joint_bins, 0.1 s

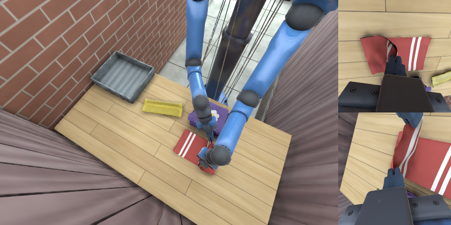R joints -31 16 96 18 -75 8, 534 138 151, 33 56 -76, 49 -79 -37, 3. L joints -4 39 65 9 -104 -4, 656 146 147, 1 -15 -99, -17 -97 14, 3. Torso joints 715. Base. Camera 825 77 977, -34 -23 -91, -50 87 -3

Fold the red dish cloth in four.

132 126 128 131 127 125 15 124 127 127 125 132 131 0 128 128 128 128
